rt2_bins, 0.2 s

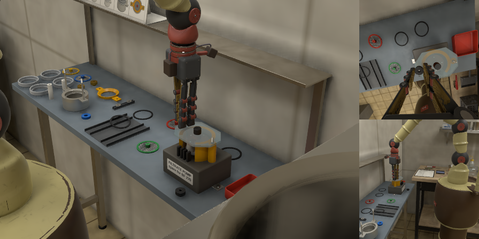R 519 -169 152, 0 0 -100, -52 -85 0, 25. Camera -467 -687 748, 78 41 -48, 47 -88 0

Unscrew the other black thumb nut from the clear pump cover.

0 128 128 128 126 128 128 179
